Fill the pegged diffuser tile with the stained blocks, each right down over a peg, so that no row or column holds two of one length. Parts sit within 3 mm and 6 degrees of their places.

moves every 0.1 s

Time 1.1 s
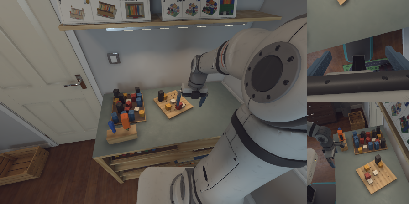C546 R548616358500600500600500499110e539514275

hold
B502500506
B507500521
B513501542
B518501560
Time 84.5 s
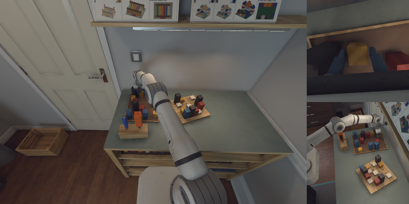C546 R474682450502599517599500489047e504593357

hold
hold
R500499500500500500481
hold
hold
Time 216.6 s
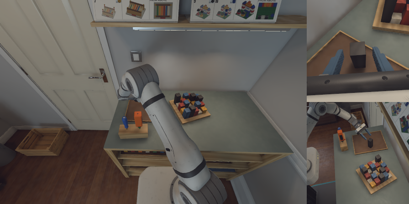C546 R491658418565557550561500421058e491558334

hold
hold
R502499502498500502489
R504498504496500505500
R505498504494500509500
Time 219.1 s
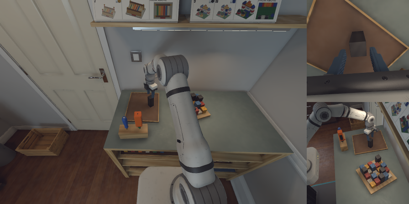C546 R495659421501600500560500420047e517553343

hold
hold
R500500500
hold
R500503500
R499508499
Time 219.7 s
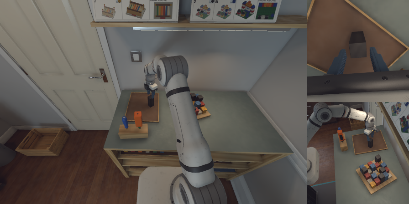C546 R496660422501600499560499420047e517554343

R499513499
R499515499
R500514500501501500500
R500511500
R500507500
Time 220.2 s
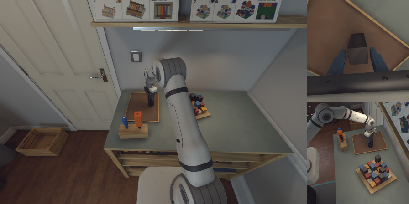C546 R495667421501600500559500420047e516557345

hold
hold
R501500499500500500481
R500500500
hold
R500499500
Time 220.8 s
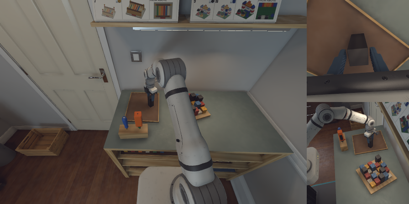C546 R495667421501600500559500420047e516557345

hold
hold
hold
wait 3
R500490500
R500480499
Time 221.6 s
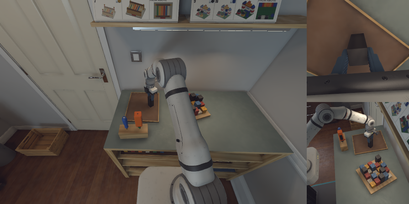C546 R495666421501600500559499420036e516557345

R501469499
R505465498
R517462496500501500500
R532464492499502500500
R544469490499504500500
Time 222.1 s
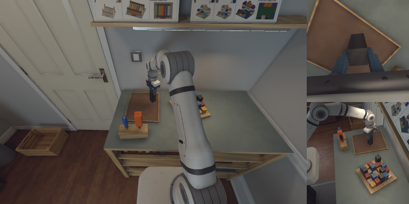C546 R502649420501600500558500419036e521547339

R550475489500506500500
R552481488500507500500
R553482487500507500500
R554483488500507500500
R554483488500507500500
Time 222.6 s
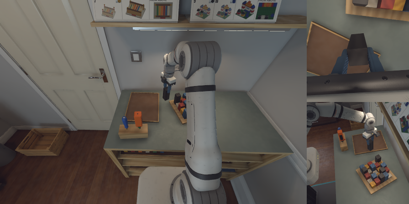C546 R528639414500600500549500413036e534537330

R553484488499508499500
R553483488500508499500
R553484488500507499500
R554483487500507500500
R554485487499507500500
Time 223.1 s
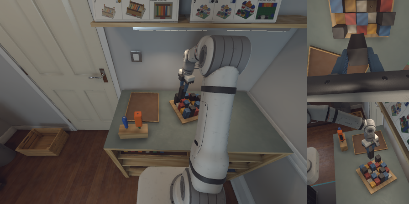C546 R555631408500600500537500407036e545532323

R553489488500506500500
R548498490500504499500
R540506491
R525513495
R512515498
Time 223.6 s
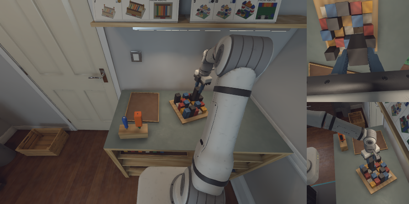C546 R577631403500600500531500405036e554532321

R503511499500500500500
hold
hold
hold
hold
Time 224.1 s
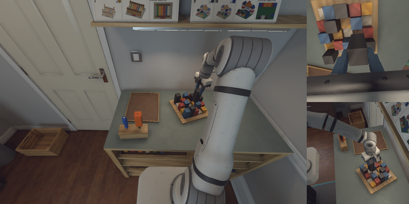C546 R578633403500600500531500405036e555533322

R500502501
R500505501
R500510500
R500513500
R500515499
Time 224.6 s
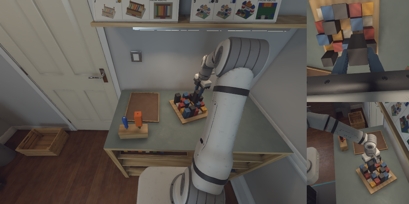C546 R578638403500600500531500405036e555534324

R500516499
R500517499
R500516500
R500516501
R500516501
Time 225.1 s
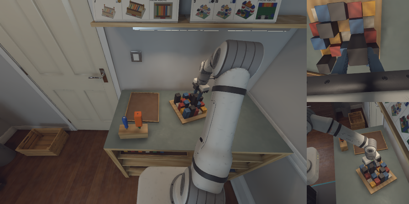C546 R578646403500600500531500405036e556536327

R500517500
R500516499
R500517499
R501516499
R501516500
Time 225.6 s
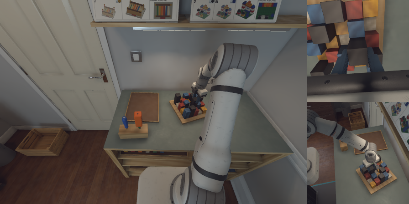C546 R578655403500600500531500405036e557540330

R500516500
R500516500
R500515500
R500513500
R500511500
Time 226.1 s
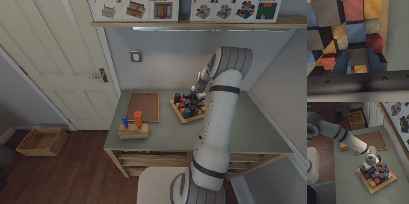C546 R578663403500600500531500405036e558543334

R500506500
hold
hold
R500501500500499500511
hold
hold
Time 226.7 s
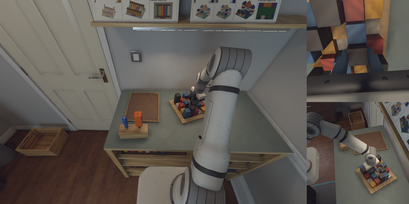C546 R578663403501600500532500405037e558544334

hold
hold
R500500499
R500495499
R500487500
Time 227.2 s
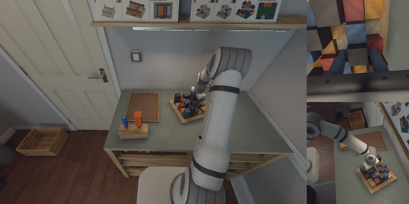C546 R578663403500600500532500405047e558543334

R499476498
R498469494
R496463487
R494460478
R492461473
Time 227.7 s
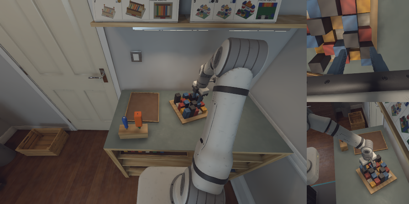C546 R576646397501600500532500405047e555534324

R492468473
R494479478
R496492485
R498500492
hold
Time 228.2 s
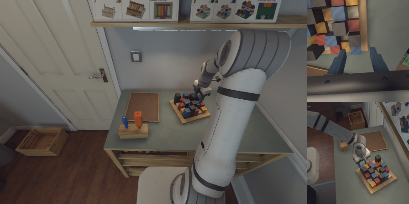C546 R574639388501600500532500405047e552527314

hold
hold
hold
hold
hold
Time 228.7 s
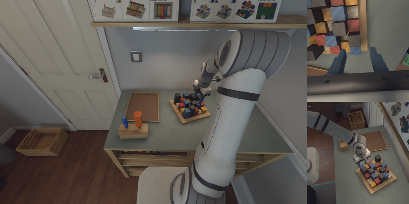C546 R574639388500600500532500405047e552527314

hold
hold
hold
hold
hold
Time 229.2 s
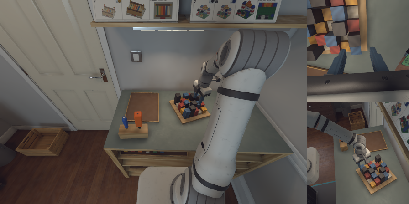C546 R574639388500600500532500405047e552527314

done
